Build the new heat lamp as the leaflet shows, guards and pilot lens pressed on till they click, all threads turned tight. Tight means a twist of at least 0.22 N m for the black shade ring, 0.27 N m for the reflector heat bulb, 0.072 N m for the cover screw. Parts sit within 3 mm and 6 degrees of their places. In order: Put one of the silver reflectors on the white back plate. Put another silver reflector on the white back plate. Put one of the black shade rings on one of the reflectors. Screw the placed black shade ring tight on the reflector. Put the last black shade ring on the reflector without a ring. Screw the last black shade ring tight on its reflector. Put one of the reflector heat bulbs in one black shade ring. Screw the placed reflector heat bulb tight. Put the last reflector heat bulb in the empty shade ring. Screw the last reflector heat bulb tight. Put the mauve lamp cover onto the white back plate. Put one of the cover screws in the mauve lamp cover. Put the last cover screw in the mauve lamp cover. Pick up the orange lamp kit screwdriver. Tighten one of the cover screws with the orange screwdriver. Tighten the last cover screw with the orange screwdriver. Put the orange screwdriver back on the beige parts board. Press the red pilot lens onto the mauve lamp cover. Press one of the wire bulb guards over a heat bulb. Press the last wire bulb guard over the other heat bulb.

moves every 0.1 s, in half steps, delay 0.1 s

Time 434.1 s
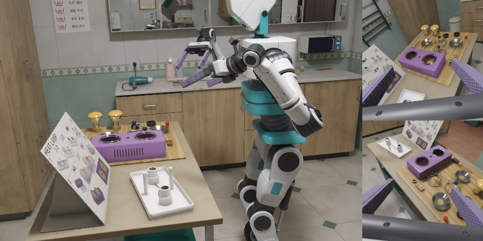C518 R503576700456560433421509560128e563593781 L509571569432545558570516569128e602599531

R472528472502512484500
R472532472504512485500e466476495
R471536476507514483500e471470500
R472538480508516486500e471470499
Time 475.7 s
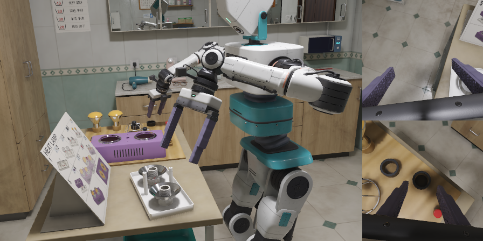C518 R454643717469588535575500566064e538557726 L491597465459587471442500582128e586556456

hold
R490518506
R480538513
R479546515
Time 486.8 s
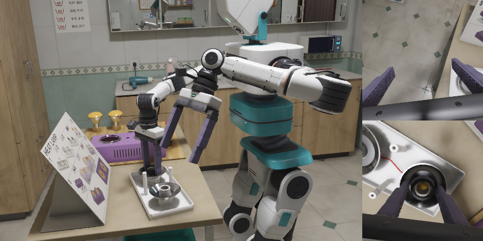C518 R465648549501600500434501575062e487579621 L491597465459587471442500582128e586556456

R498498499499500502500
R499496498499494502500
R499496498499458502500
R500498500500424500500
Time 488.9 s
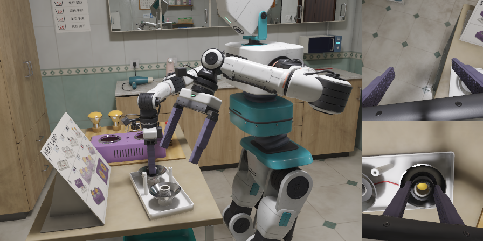C518 R465647549499600500497500600050e487580621 L491597465459587471442500582128e586556456

R501502498498608499500
R501502498498608499500e507520496
R501502498498608499500
R501502498498608499500
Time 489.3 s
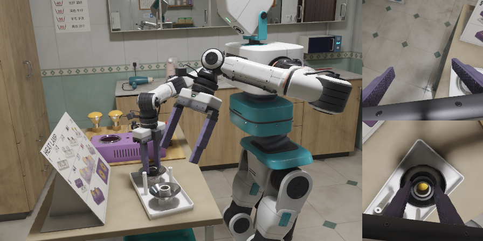C518 R465647549499600500572500570050e489582620 L491597465459587471442500582128e586556456

R501502498498602499500
R501502498498580499500
R501502498498554499500
R501502498499528502500
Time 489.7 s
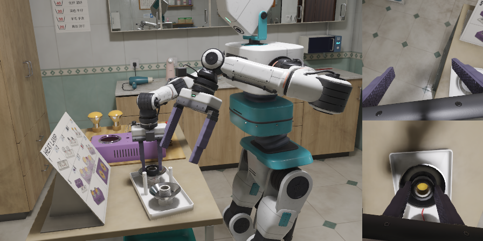C518 R465647549500600500600500505050e490585619 L491597465459587471442500582128e586556456

hold
hold
R501502498498500499512
hold
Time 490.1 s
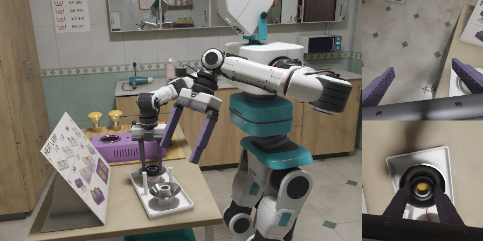C518 R465647549500600500600500501050e490585619 L491597465459587471442500582128e586556456

hold
hold
hold
hold
R498498499499492502500
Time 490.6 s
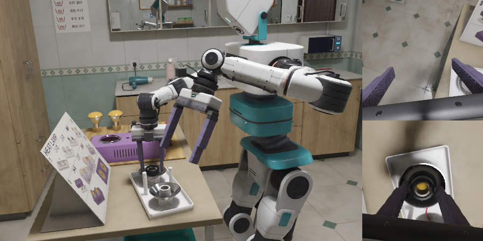C518 R465648549500600500600500501062e490586620 L491597465459587471442500582128e586556456

R498498499500454500500
R500500500502414501500
R500500500502396501500
R500500500500392500500
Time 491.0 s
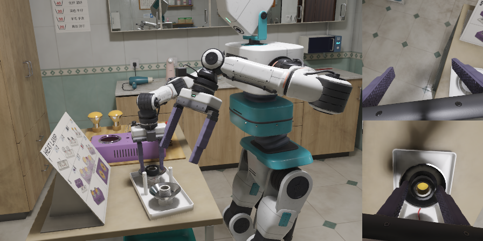C518 R465648549500600500594500535062e489584620 L491597465459587471442500582128e586556456

R500500500500392500500
R500498500500392500500
R500500500500392500500
R500500500500394500500
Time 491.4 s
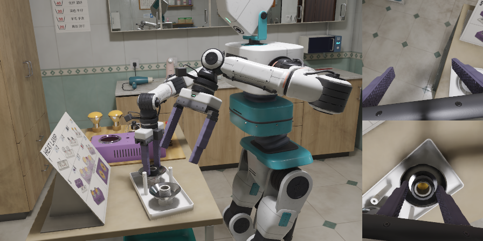C518 R465647549500600500528500596062e488580620 L491597465459587471442500582128e586556456

R500500500500394500500
R499500502500392500500
R498500499500392500500
R498500499500392500500
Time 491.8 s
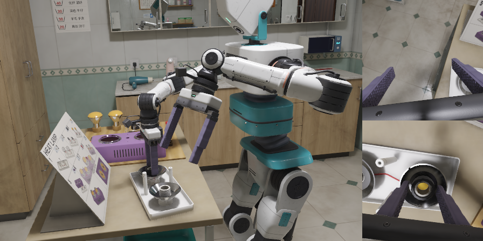C518 R465648549499600500448500585062e487578621 L491597465459587471442500582128e586556456

R500500500500394500500
R502500501500394500500e498498499
R500498500500392500500
R500500500500392500500
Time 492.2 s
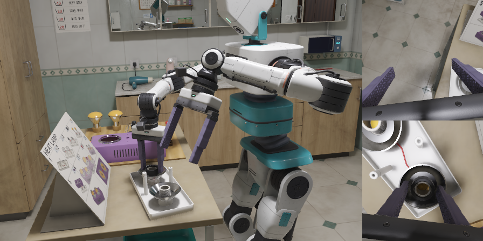C518 R465648549499600500402499520062e486577621 L491597465459587471442500582128e586556456

R500500500500392500500
R500500500502392501500
R500500500502394501500
R501500498501394498500
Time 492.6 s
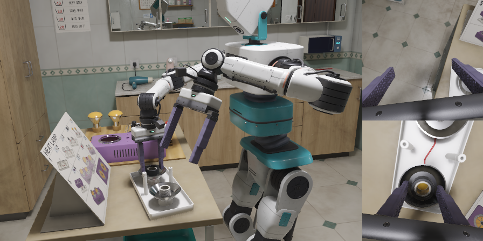C518 R465647549499600500419499441062e486575621 L491597465459587471442500582128e586556456

R500500500501392498500
R500500500500392500500
R500500500500392500500
R500500500500394500500
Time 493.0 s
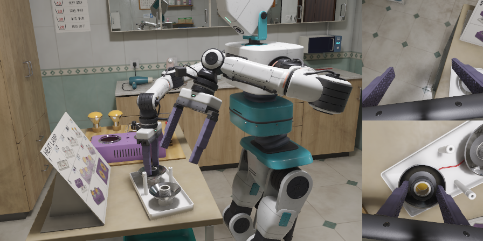C518 R465648549500600500488500401062e486573621 L491597465459587471442500582128e586556456

R500500500500394500500
R500500500500398500500
R500500500500424500500
R500500500500456500500
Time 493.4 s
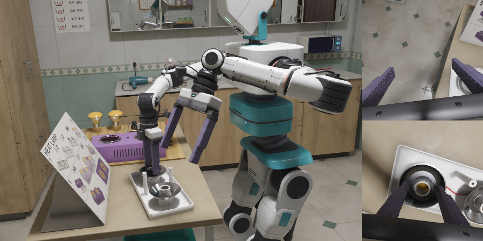C518 R465648549500600500555500417062e486572621 L491597465459587471442500582128e586556456

R500500500500480500500
hold
hold
R500500500500500500460
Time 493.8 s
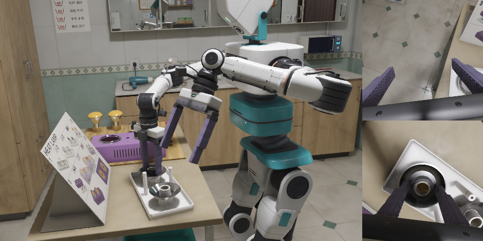C518 R465648549500600500572500430062e486572621 L491597465459587471442500582128e586556456

R500500500500500500460
R500500500500500500460
hold
R500500500500500500460
R500500500500500500490
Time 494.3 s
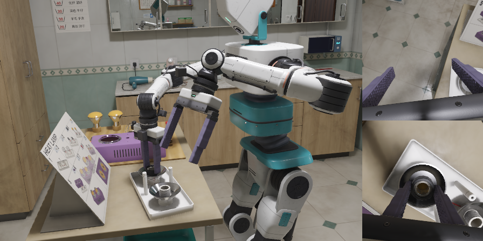C518 R465648549500600500572500430051e486572621 L491597465459587471442500582128e586556456

R500500500500508500490
R500500500500546500490
R500500500500586500500e501510502
R500500500500604500500
